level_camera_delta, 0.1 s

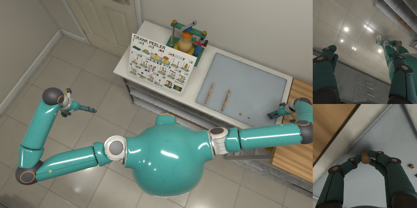R 770 1096 272, 0 100 1, -91 0 -41, 13, tips 0 -15 145, 12 14 146, -12 15 147. L -394 855 225, 0 100 0, 100 0 9, 126, tips 0 75 145, 12 -74 147, -12 -74 147. Base. Camera 1131, 0 95 30, 100 0 0

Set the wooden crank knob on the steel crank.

R501488500500500500488t500511495i500493497m500489496
